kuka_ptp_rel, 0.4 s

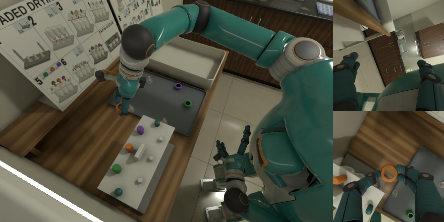R joints 95 64 -59 98 -99 88 -41, 575 -204 200, 32 3 -95, 9 -100 0, 32, tips 0 -25 145, 12 23 146, -12 26 146. L joints 2 -1 -31 121 71 -83 88, 159 -140 45, -31 -94 -12, -40 1 92, 126, tips 0 75 145, 12 -74 147, -12 -74 147. Torso joints 450. Base. Camera 472 116 630, -8 -56 -82, -100 8 4

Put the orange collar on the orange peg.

R: PTP_REL {A1 7.12, A2 -12.03, A3 -2.28, A4 -2.09, A5 -1.69, A6 6.40, A7 16.92}
R: GRIP(17.5)
L: PTP_REL {A1 -0.04, A2 0.01, A3 0.00, A4 -0.08, A5 0.03, A6 0.02, A7 -0.06}
